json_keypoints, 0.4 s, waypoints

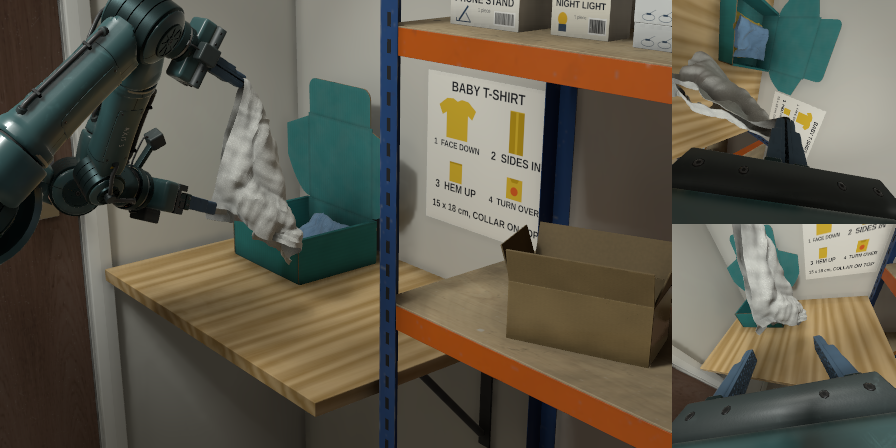R 470 28 267, 85 31 -41, 35 -94 0, 80. L 633 134 440, 82 4 -57, 57 3 82, 2. Base. Camera -267 -1405 754, 56 77 -31, 81 -59 -1
{"right": {"points": [367.1, -9.4, 316.6, 452.2, 75.3, 266.8, 486.9, -18.6, 266.9]}, "left": {"points": [533.9, 129.3, 508.0, 638.7, 133.9, 448.8, 626.5, 133.3, 431.1]}, "base": [0.0, 0.0, 0.000]}

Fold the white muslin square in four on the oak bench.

{"left": {"points": [533.9, 129.1, 508.3, 638.2, 133.8, 448.3, 626.8, 133.1, 431.9]}}
